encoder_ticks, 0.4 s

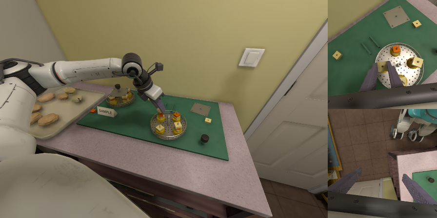R joints 148 52 -121 98 -55 103 -140, 400 -300 263, 0 0 -100, 0 100 0, 128. L joints 103 69 -97 116 -97 71 34, 503 286 86, 42 -12 -90, -26 -96 0, 29. Torso joints 365. Base. Head 32 39. Camera 143 45 431, 66 41 -63, 52 -85 0
3726,2638,676,3159,1420,3222,459,128,3225,2832,941,3373,939,2853,2438,29,365,0,0,2048,2407,2493

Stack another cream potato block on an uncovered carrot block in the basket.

3721,2634,675,3156,1419,3219,457,128,3190,2833,897,3373,892,2792,2450,25,366,0,0,2048,2406,2493
